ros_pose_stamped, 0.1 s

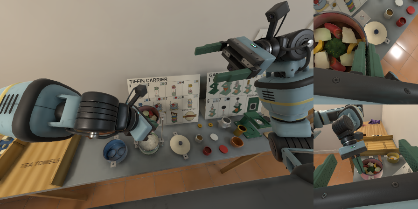R 430 -179 454, -2 99 -12, 99 4 17, 110. L 396 -27 250, 33 -55 -77, -86 -52 0, 4. Base. Head -7 45. Camera 178 -10 570, 70 -9 -71, -13 -99 0
right_pose: {position: {x: 0.4303, y: -0.1789, z: 0.4542}, orientation: {x: -0.478, y: -0.576, z: -0.503, w: 0.432}}
right_gripper: {position: 0.1100}
left_pose: {position: {x: 0.3960, y: -0.0271, z: 0.2505}, orientation: {x: 0.819, y: -0.462, z: 0.297, w: 0.169}}
left_gripper: {position: 0.0042}
base: {forward: 0.0000, left: 0.0000, turn_left: 0.000}
head: {pan: -0.128, tilt: 0.784}

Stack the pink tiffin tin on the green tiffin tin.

right_pose: {position: {x: 0.4299, y: -0.1789, z: 0.4543}, orientation: {x: -0.478, y: -0.576, z: -0.503, w: 0.432}}
left_pose: {position: {x: 0.3899, y: -0.0274, z: 0.2480}, orientation: {x: 0.818, y: -0.462, z: 0.298, w: 0.167}}
left_gripper: {position: 0.0000}
base: {forward: -0.0001, left: -0.0002, turn_left: 0.000}
